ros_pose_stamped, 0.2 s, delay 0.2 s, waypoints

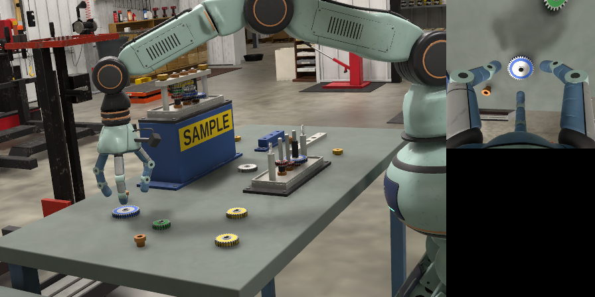R 638 160 54, 0 1 -100, 76 65 0, 74, tips 0 -45 146, 39 22 146, -39 22 147. Base. Camera 262 1411 438, 12 -96 -23, -99 -11 -8
pose: {position: {x: 0.6382, y: 0.1604, z: 0.0540}, orientation: {x: -0.418, y: -0.909, z: -0.002, w: 0.002}}
gripper: {position: 0.0738}
thumb: {thumb_x: 0.0000, thumb_y: -0.0449, thumb_z: 0.1462}
index: {index_x: 0.0389, index_y: 0.0225, index_z: 0.1464}
middle: {middle_x: -0.0388, middle_y: 0.0224, middle_z: 0.1467}
base: {forward: 0.0000, left: 0.0000, turn_left: 0.000}

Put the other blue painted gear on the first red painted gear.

pose: {position: {x: 0.6412, y: 0.1601, z: 0.0294}, orientation: {x: -0.421, y: -0.907, z: -0.004, w: 0.001}}
gripper: {position: 0.0643}
thumb: {thumb_x: 0.0000, thumb_y: -0.0399, thumb_z: 0.1462}
index: {index_x: 0.0349, index_y: 0.0205, index_z: 0.1464}
middle: {middle_x: -0.0348, middle_y: 0.0203, middle_z: 0.1467}
base: {forward: -0.0002, left: 0.0008, turn_left: 0.001}
